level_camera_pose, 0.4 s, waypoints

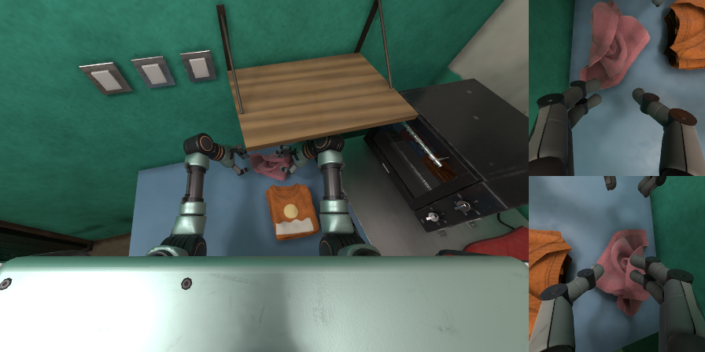R 70 621 423, -55 80 24, -18 -40 90, 34, tips 0 -26 146, 12 25 147, -12 25 147. L -81 634 427, 54 80 27, 18 20 -96, 41, tips 0 29 145, 12 -29 147, -12 -28 147. Base. Head 0 60. Camera 755, 0 87 50, 100 0 0
R517655356445580524482460590034t500500500i500500500m500500500 L480658357554580527518520404041t500500500i500500500m500500500 B500500500 E500500

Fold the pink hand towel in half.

R527655359457569558475429566034 L484664372544587523523514404041
